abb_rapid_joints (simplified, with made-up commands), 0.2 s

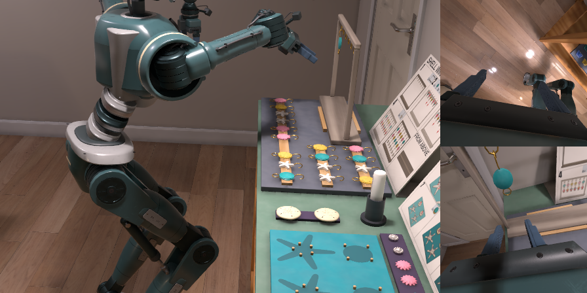R joints 104 -1 -104 71 53 -90 -79, 629 -7 189, 74 -37 -56, -45 -89 -2, 47. L joints -4 108 5 111 106 -84 22, 362 431 130, 0 0 -100, 0 -100 0, 110. Torso joints 276. Base. Camera -469 -1621 722, 39 82 -41, 91 -42 2
T_ROB_R: MoveAbsJ [104.3,-1.3,-104.1,71.0,52.8,-89.6,-78.5], v10, fine, tool0;
T_ROB_R: g_MoveTo 46.7;
T_ROB_L: MoveAbsJ [-4.3,107.7,4.6,111.2,106.5,-83.7,21.8], v10, fine, tool0;
T_ROB_L: g_MoveTo 110.0;
Set_torso [276.1];
Set_base [0.0,0.0,0.0];

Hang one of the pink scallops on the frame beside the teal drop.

T_ROB_R: MoveAbsJ [102.4,-0.6,-100.2,70.3,58.7,-90.0,-81.2], v150, fine, tool0;
Set_base [-0.1,-0.1,0.0];
